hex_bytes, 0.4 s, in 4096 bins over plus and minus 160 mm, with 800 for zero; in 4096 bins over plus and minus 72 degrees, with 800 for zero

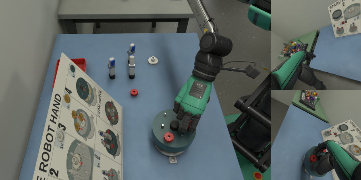R 169 570 346, 0 100 1, -47 1 -88, 31, tips 15 24 124, 24 70 125, 6 70 125, -10 40 66, -21 39 59. L 342 445 76, 0 100 0, 75 0 66, 96, tips 15 12 123, 21 -106 124, 4 -106 125, -12 -107 122, -28 -104 102. Base. Camera 686, 2 78 62, 100 -2 0

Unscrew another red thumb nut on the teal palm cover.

7FF80F80B80780AD3CADB800800800800800800800800800800800800800800800800800800800800800000800800800800800800800800800800800800800800800800800800
